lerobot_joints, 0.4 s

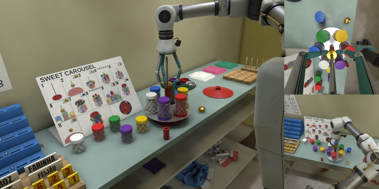R joints 119 47 -113 88 -74 86 66, 574 -219 169, 0 0 -100, -88 47 0, 29, tips 0 -20 199, 18 11 199, -18 11 199. Torso joints 288. Base. Camera -36 434 527, 70 -58 -41, -66 -75 -6
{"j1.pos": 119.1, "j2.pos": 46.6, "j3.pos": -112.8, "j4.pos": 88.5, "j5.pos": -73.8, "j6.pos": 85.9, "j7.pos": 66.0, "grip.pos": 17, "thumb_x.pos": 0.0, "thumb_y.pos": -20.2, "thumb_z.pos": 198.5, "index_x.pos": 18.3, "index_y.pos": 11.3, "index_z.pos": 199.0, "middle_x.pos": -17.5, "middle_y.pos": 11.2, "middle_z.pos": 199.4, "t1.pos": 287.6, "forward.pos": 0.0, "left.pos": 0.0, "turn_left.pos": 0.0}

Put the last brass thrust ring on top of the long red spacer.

{"j1.pos": 119.0, "j2.pos": 46.6, "j3.pos": -112.7, "j4.pos": 88.5, "j5.pos": -73.7, "j6.pos": 85.8, "j7.pos": 66.3, "grip.pos": 18, "thumb_x.pos": 0.0, "thumb_y.pos": -22.1, "thumb_z.pos": 198.7, "index_x.pos": 18.8, "index_y.pos": 11.7, "index_z.pos": 199.5, "middle_x.pos": -18.1, "middle_y.pos": 11.7, "middle_z.pos": 199.9, "t1.pos": 287.5, "forward.pos": 0.0, "left.pos": 0.2, "turn_left.pos": 0.0}
